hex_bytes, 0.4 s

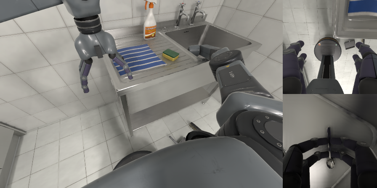R 457 669 760, 23 97 4, -57 17 -81, 2, tips 22 -11 156, 22 10 156, -22 10 156, -22 -10 156. L -134 286 305, 0 100 0, 91 0 41, 151, tips 22 88 176, 22 -88 176, -22 -88 176, -22 88 176. Camera 1292, 0 78 62, 100 0 0

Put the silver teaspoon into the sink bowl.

806801815800800802F798007B382280085A81B80085B8278007A28277FE7FE801800800802000800800800800800800800800800800800800
